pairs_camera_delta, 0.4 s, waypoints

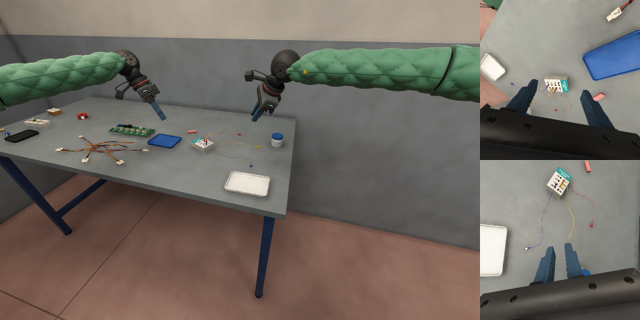R 55 -167 714, -38 51 77, -5 -85 53, 18. L -319 -182 774, 40 77 50, -42 -32 85, 74. Camera 477, 0 -81 -58

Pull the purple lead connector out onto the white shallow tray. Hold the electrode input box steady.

R: position x=-70 y=+30 z=+26 rotation rx=+1.0 ry=+15.0 rz=+26.0 | L: position x=+30 y=+12 z=+44 rotation rx=+3.9 ry=+22.0 rz=+4.0
